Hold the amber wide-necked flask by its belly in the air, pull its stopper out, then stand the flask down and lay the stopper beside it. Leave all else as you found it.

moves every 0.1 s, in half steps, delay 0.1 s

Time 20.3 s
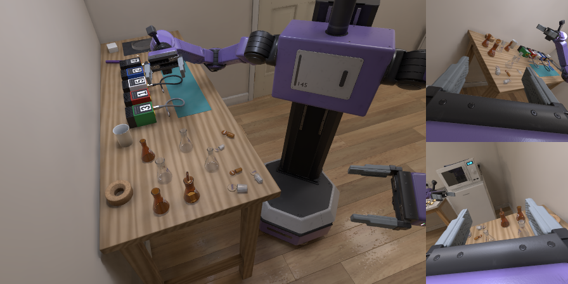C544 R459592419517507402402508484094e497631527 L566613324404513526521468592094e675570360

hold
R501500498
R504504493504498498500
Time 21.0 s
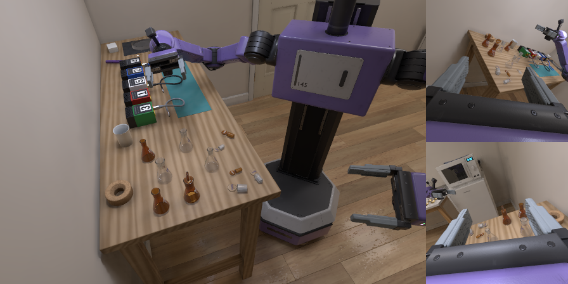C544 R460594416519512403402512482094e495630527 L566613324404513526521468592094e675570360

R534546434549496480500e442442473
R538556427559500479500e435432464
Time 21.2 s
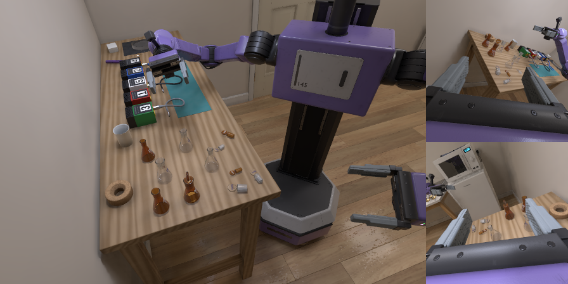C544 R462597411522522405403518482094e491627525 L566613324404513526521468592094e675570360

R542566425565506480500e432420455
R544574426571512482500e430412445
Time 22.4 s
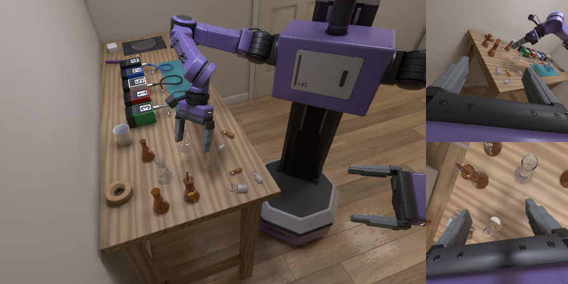C544 R476632381477590464421504562094e468582485 L566613324404513526521468592094e675570360

R512518449488550548500e538426374
R517510447480542546500e544438382
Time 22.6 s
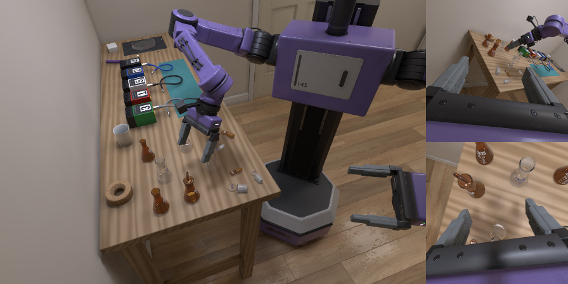C544 R477634377460586469432494573094e470574474 L566613324404513526521468592094e675570360

R521504449473532542500e550448392
R524500452469524537500e550458404
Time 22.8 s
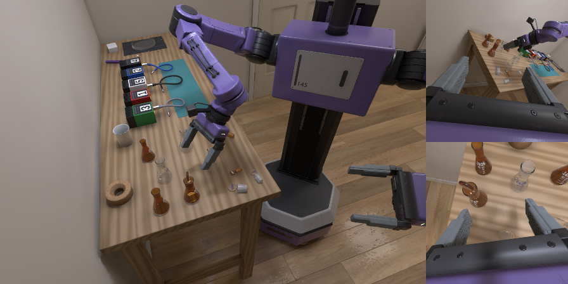C544 R478635373446579470442490581094e473569465 L566613324404513526521468592094e675570360

R527498455469518533500e549466417
R528496461470512527500e545474429
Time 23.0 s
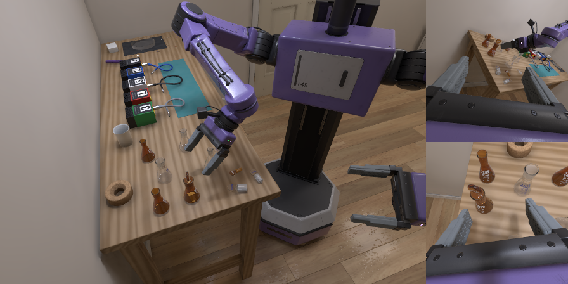C544 R480635369436570468448492585094e477565457 L566613324404513526521468592094e675570360

R524498468473508521500e539482442
R520496475477504515500e532486458
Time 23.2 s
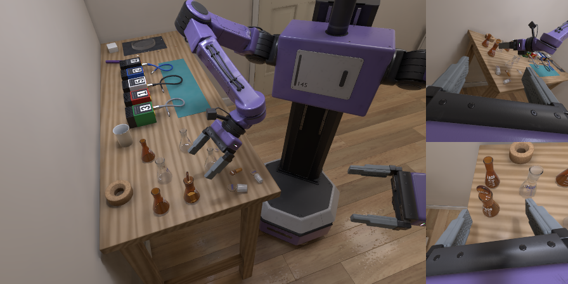C544 R482635366430562465452495588094e481563450 L566613324404513526521468592094e675570360

R515498483485502510500
hold
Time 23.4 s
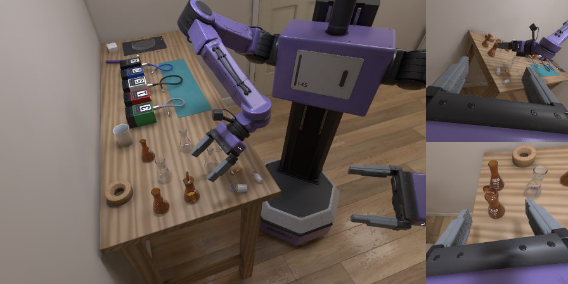C544 R484635364427557462453498588094e484562446 L566613324404513526521468592094e675570360

R505500496496500502500
R501500498
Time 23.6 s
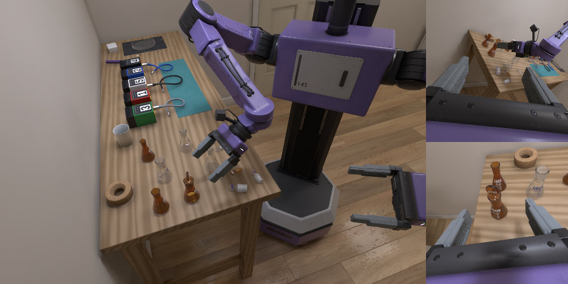C544 R484634363426555461453500588094e485561445 L566613324404513526521468592094e675570360

hold
hold
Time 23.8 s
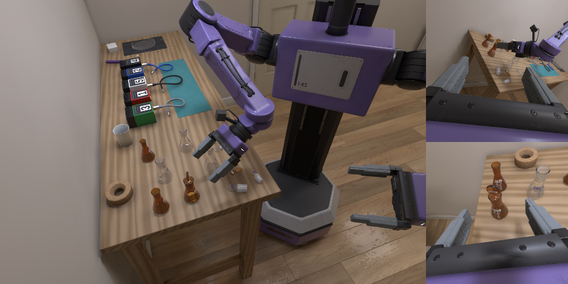C544 R485634363426555461453500588094e485561444 L566613324404513526521468592094e675570360

R490514494500500500497
R478528487500500500491
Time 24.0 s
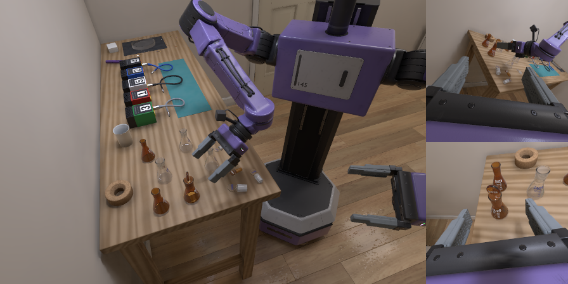C544 R484634363426555461453500588093e485561444 L566613324404513526521468592094e675570360

R464548479500498500500
R455562473500498500494
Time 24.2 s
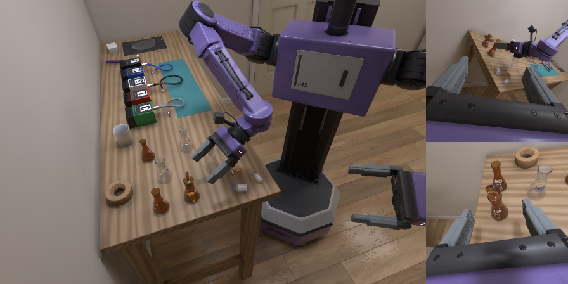C544 R483637362426555461453500588085e485562444 L566613324404513526521468592094e675570360

R451570473500498500500
R454570475
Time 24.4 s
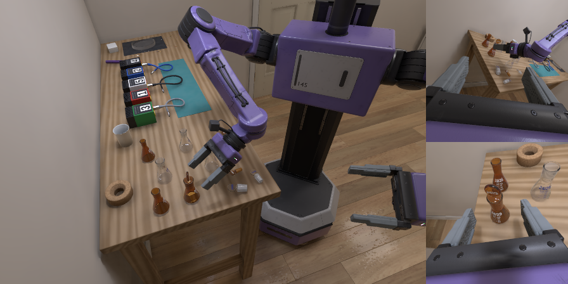C544 R479642360426555461453500588079e484565442 L566613324404513526521468592094e675570360

R462564478
R469558482
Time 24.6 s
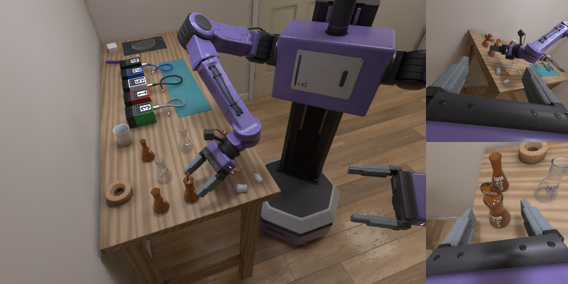C544 R475647358426555461453500588079e483569441 L566613324404513526521468592094e675570360

R476546486500498500500
R482536492
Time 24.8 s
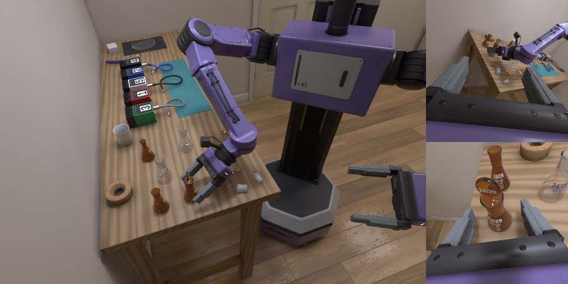C544 R473652356426555460453500588079e482572439 L566613324404513526521468592094e675570360

R489522496
hold
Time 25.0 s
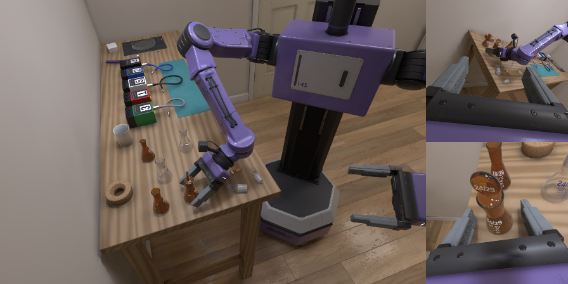C544 R471655355426555460452500588079e482574438 L566613324404513526521468592094e675570360

hold
R500500500500500500460
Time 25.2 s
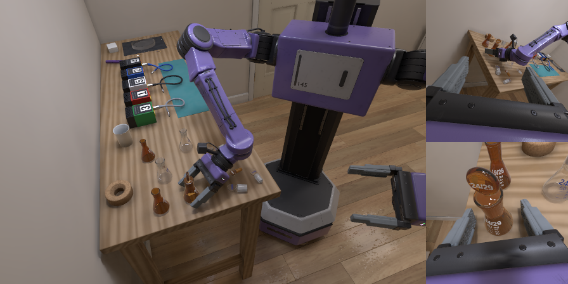C544 R471656355426555460452500588079e482575438 L566613324404513526521468592094e675570360

R500500500500500500460
R500500500500500500460
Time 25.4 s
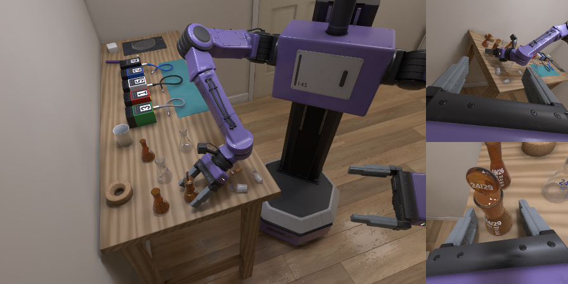C544 R471656355426555460452500588058e482575438 L566613324404513526521468592094e675570360

R500498500500500500460
R500498500500500500490
R500498500500500500490
R500500500499500502490
hold
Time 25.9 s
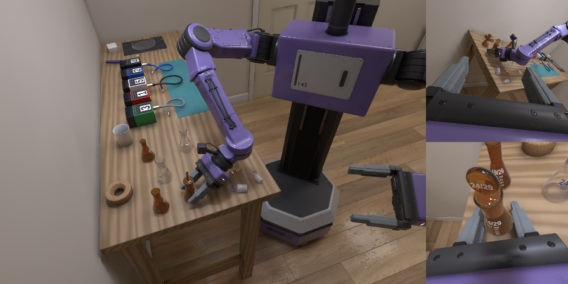C544 R471656355426555460452500588047e482575438 L566613324404513526521468592094e675570360

hold
hold
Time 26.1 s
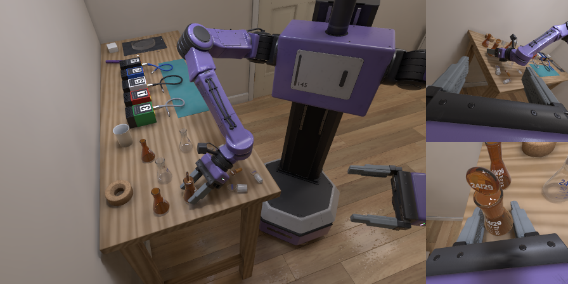C544 R471656355426554460452500588047e482575438 L566613324404513526521468592094e675570360

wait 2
R500480500 L488494509498500499500
R500460500 L473490519497500498496
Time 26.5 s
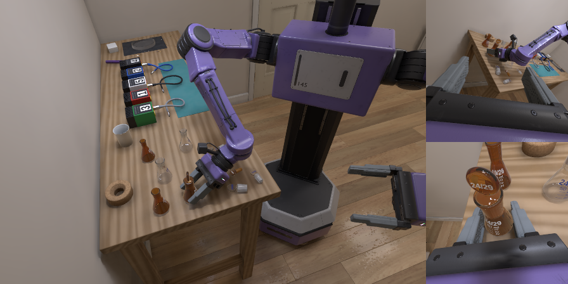C544 R471656355426554460452500588047e482575437 L566613324404513526521468592094e675570360

R500436500 L454482531496500495500
R501426503 L443478538494500494496
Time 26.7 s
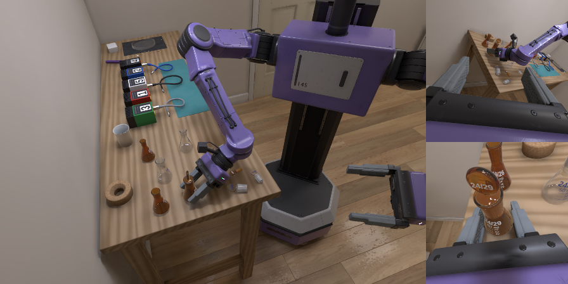C544 R471654355426554460452500588047e482574438 L564613325404514526521469593090e674569360

R502420501 L430472547493500491500
R502418501500498500500 L420470553490500489494
